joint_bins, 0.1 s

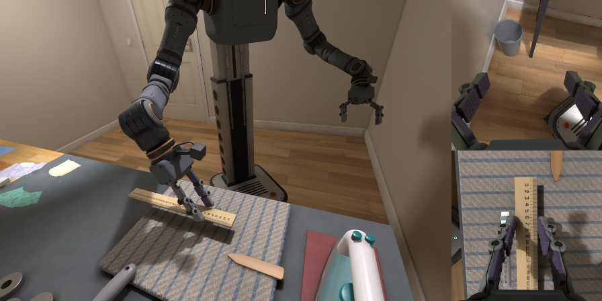R joints 24 31 64 51 -76 121, 591 -389 822, 33 31 -89, 68 -73 0, 34. L joints -23 43 105 75 -39 139, 458 277 814, 58 -47 -66, -56 -83 10, 106. Torso joints 745. Camera 931 -432 1172, -81 28 -52, 38 92 -9

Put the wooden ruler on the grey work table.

118 140 132 143 131 125 3 128 128 128 128 128 128 255 128
